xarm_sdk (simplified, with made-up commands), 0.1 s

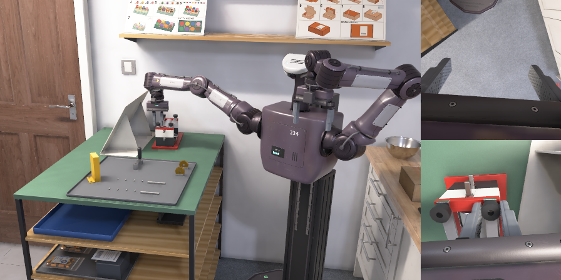R 94 -813 138, 0 0 -100, 65 -76 0, 25. L 259 164 384, 0 0 -100, 0 100 0, 110. Base. Camera 1474 808 779, -70 -63 -33, -67 74 2
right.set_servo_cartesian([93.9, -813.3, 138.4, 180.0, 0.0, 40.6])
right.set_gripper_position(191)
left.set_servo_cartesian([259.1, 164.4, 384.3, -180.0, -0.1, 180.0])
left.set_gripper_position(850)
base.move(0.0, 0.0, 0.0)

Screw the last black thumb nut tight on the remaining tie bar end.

right.set_servo_cartesian([94.9, -812.8, 138.6, 180.1, 0.0, 41.2])
right.set_gripper_position(322)
left.set_servo_cartesian([259.1, 164.3, 384.2, -179.9, -0.1, 180.0])
base.move(0.1, 0.0, 0.0)
